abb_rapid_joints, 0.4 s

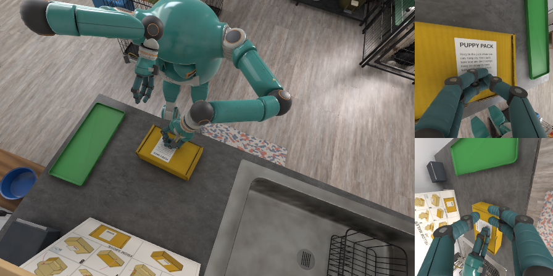R joints 148 56 -77 133 -86 101 121, 403 -82 172, 63 -16 -76, -74 19 -65, 14, tips 0 -16 145, 12 15 146, -12 15 147. L joints 106 61 -57 106 -80 72 -41, 516 32 76, 14 -49 -86, -39 -83 41, 0, tips 0 7 145, 12 -1 145, -12 4 142. Torso joints 392. Base. Camera 804 162 829, -40 2 -92, -13 99 8
T_ROB_R: MoveAbsJ [148.2,55.9,-77.2,133.5,-86.1,101.4,121.2], vmax, fine, tool0;
T_ROB_R: g_MoveTo 13.6;
T_ROB_R: Set_thumb [0.0,-15.7,145.1];
T_ROB_R: Set_index [11.5,15.0,146.3];
T_ROB_R: Set_middle [-11.5,15.1,146.5];
T_ROB_L: MoveAbsJ [105.7,61.3,-57.1,106.0,-80.3,72.4,-41.5], vmax, fine, tool0;
T_ROB_L: g_MoveTo 0.0;
T_ROB_L: Set_thumb [0.0,7.1,145.3];
T_ROB_L: Set_index [11.5,-0.7,145.0];
T_ROB_L: Set_middle [-11.5,4.4,142.2];
Set_torso [391.9];
Set_base [0.0,0.0,0.0];

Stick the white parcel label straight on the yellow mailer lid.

T_ROB_R: MoveAbsJ [148.3,55.9,-77.2,133.5,-86.0,101.5,121.2], vmax, fine, tool0;
T_ROB_R: Set_thumb [0.0,-15.8,145.1];
T_ROB_R: Set_index [11.5,14.5,146.3];
T_ROB_R: Set_middle [-11.5,15.3,146.6];
T_ROB_L: MoveAbsJ [107.5,61.5,-56.2,105.5,-78.4,74.9,-41.3], vmax, fine, tool0;
T_ROB_L: Set_thumb [0.0,-2.4,141.2];
T_ROB_L: Set_index [11.5,2.6,143.4];
T_ROB_L: Set_middle [-11.5,2.7,144.3];
Set_base [-0.1,0.0,0.0];
